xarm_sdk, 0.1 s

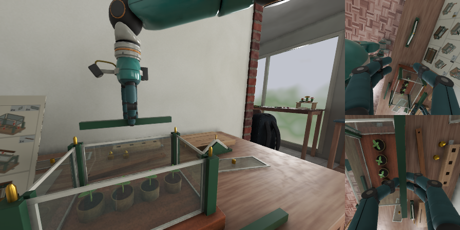R 515 -45 194, 4 0 -100, 100 1 4, 8, tips 0 -13 145, 12 13 146, -12 13 146. L 315 255 312, 0 0 -100, 97 26 0, 45, tips 0 32 146, 12 -31 147, -12 -31 147. Base. Head -22 8. Camera 194 -34 247, 92 -37 -14, -37 -93 0
right.set_servo_cartesian([514.9, -45.2, 193.7, 177.8, 0.0, 90.8])
right.set_gripper_position(57)
right.move_thumb(0.0, -12.8, 144.5)
right.move_index(11.5, 12.7, 146.3)
right.move_middle(-11.5, 12.7, 146.2)
left.set_servo_cartesian([315.3, 255.0, 312.1, -179.8, -0.2, 104.8])
left.set_gripper_position(304)
left.move_thumb(0.0, 31.5, 145.6)
left.move_index(11.5, -30.6, 146.6)
left.move_middle(-11.5, -30.9, 146.9)
base.move(0.0, 0.0, 0.0)
head.move(-21.9, 8.0)

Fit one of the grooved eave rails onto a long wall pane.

right.set_servo_cartesian([515.1, -45.4, 175.0, 177.5, 0.1, 90.8])
right.set_gripper_position(0)
right.move_thumb(0.0, 16.5, 126.6)
right.move_index(11.5, -10.4, 134.3)
right.move_middle(-11.5, -11.2, 134.3)
left.set_servo_cartesian([315.3, 254.8, 311.7, -179.8, -0.2, 104.8])
left.set_gripper_position(307)
left.move_thumb(0.0, 31.7, 145.6)
left.move_index(11.5, -31.2, 146.6)
left.move_middle(-11.5, -31.1, 146.9)
base.move(0.0, -0.1, 0.0)
